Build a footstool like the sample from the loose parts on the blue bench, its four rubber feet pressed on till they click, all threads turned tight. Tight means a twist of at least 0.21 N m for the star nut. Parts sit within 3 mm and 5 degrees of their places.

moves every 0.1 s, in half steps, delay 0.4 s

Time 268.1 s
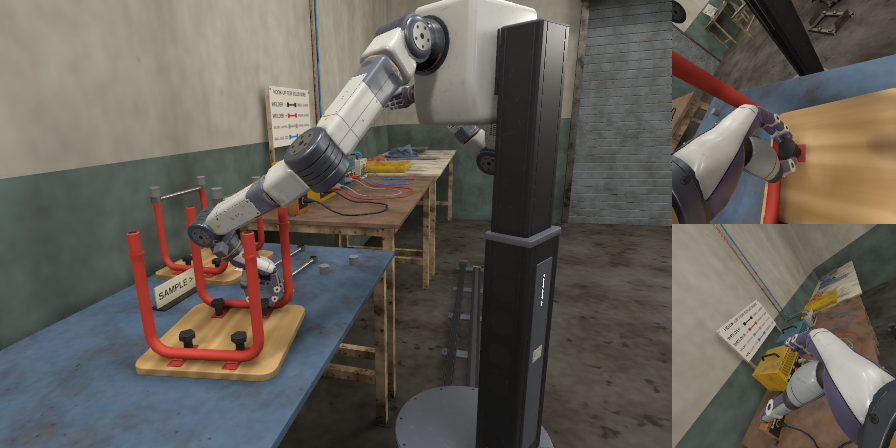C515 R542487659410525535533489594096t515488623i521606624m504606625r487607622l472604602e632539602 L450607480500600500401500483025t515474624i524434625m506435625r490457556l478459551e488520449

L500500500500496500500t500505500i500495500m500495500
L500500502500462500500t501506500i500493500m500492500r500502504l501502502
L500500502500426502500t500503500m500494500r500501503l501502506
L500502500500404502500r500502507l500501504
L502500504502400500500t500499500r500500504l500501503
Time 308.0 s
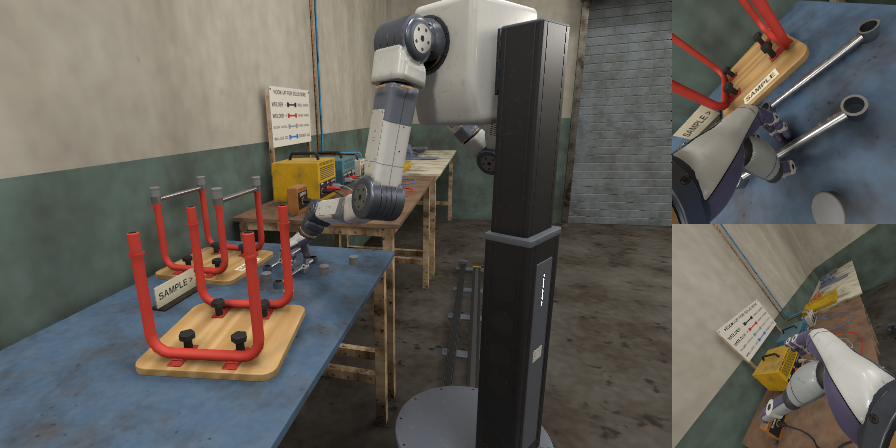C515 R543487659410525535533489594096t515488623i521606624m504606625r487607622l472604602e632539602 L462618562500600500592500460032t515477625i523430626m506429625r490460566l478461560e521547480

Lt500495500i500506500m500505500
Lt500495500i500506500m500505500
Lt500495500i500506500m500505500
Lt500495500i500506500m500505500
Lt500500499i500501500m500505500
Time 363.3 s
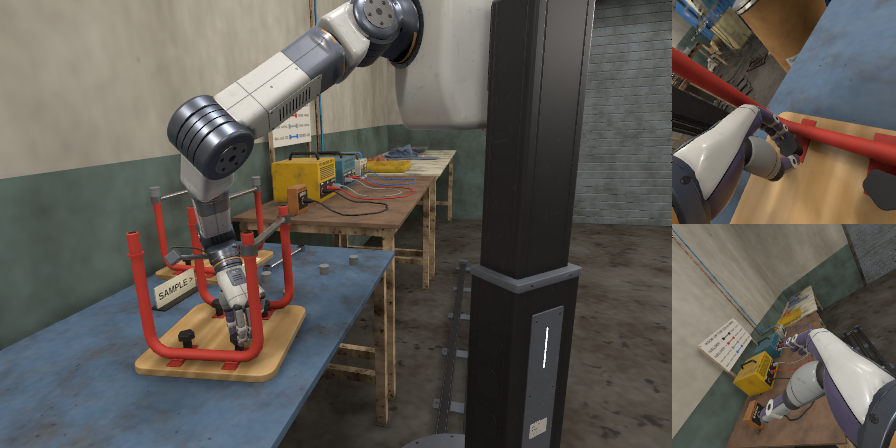C515 R563487611422525557556489582096t515488623i521606624m504606625r487607622l472604602e635540533 L445608442500600500439500579022t520473624i522433625m506439624r490457556l478459551e453507407

Lt498494498i500503499m500502499
Lt500501500i500499500m500498500
Lt500503500i500497500m500496500
Lt499506500i500494500m500492500r500501501l500500501
Lt497508500i501491500m500489500r500502504l500501503
Lt496506500i501495500m500489500
Lt496502500i501499500r500501507l501502506
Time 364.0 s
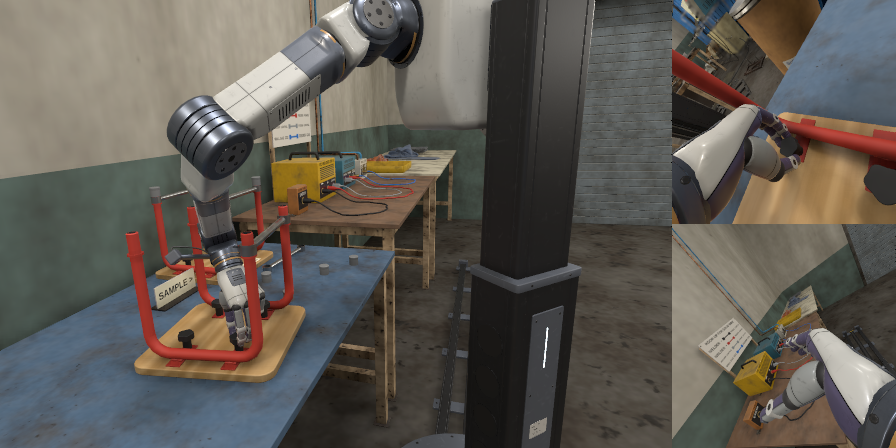C515 R563487611422525557556489582096t515488623i521606624m504606625r487607622l472604602e635540533 L445608442500600500441500580024t521474624i522432625m506437624r490457556l478459551e453507407

L504496498m501493501r500501505l500500504
L504486496t498499500m501494501r500501504l500500503
L506474497i500501500r500500502l500500502
L504470496r500500502
L506472497
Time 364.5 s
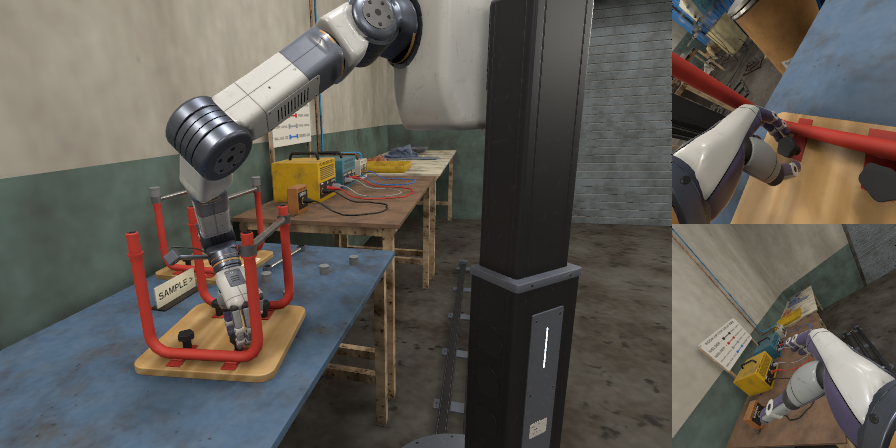C515 R563487611422525557556489582096t515488623i521606624m504606625r487607622l472604602e635540533 L444608442500600500441500581041t517482624i523424626m506427624r490459562l478460556e453507408

Ll501500501
Lm499496501
L506498497
Lm499496500
Ll500501501
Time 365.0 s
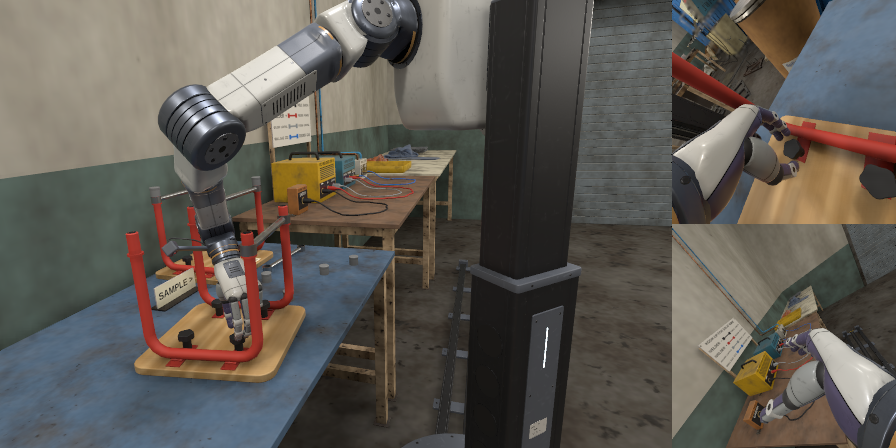C515 R563487611422525557556489582096t515488623i521606624m504606625r487607622l472604602e635540533 L444603442500600500441500581040t515481624i523425626m507425625r490460565l478460558e451503406

Lm499497500
Ri501500500r500487501l500497502 Lm499496500
Ri502500500m501500500r500460494l502476507
Rm502500500r502439468l506444494
Ri502500500m502500500r503448451l507438465
Rr502474452l504460454
Rr501494473l502489463
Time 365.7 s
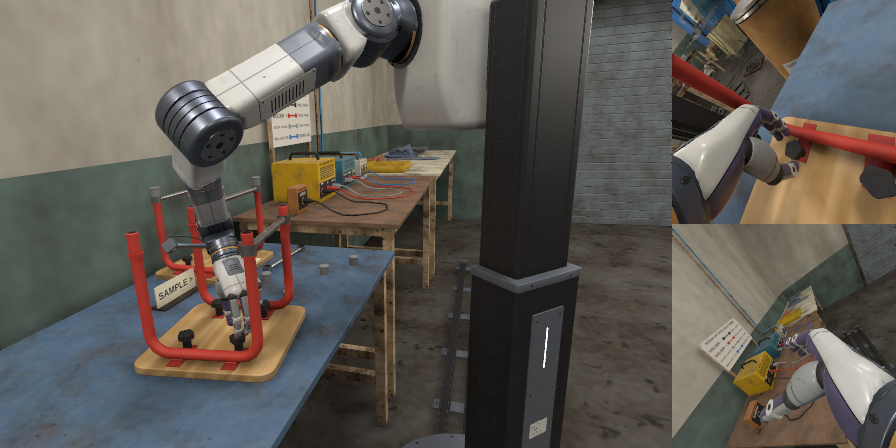C515 R563487611422525557556489582096t515488623i522606624m504606625r487600622l472603603e635540533 L444602442500600500441500581040t515481624i523426626m506425626r490460566l479461560e450502406

Rl501500487 Lm499497500
hold
Rr500500499l501500498 L506498499500502502500
Rl500500498 L506496501500506502500
L502488502499514506500
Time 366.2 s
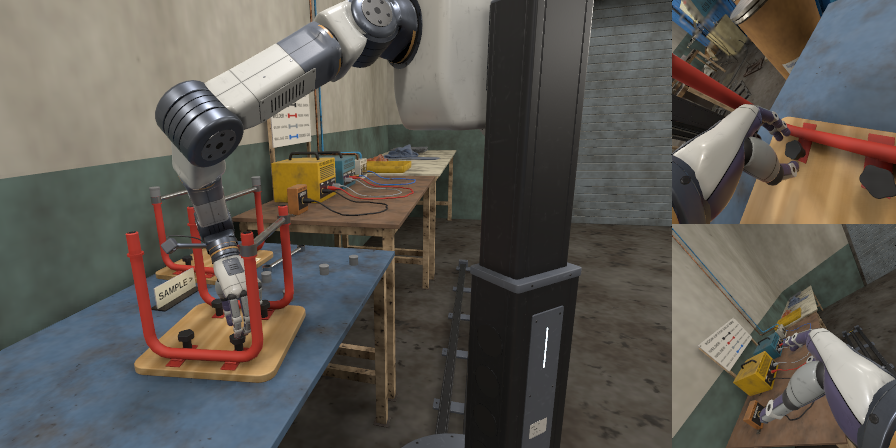C515 R563487611422525557556489582096t515488623i524605624m506606625r490540568l478538563e635540533 L444602442500600500441500581040t515481624i523426626m506425625r490460566l479461560e450502406

Rl500501499 L495478506499524508500
L485464513499532512500
L474454520499536514500m501501500
L468444521498538518500m501503500
L466440521498536518500
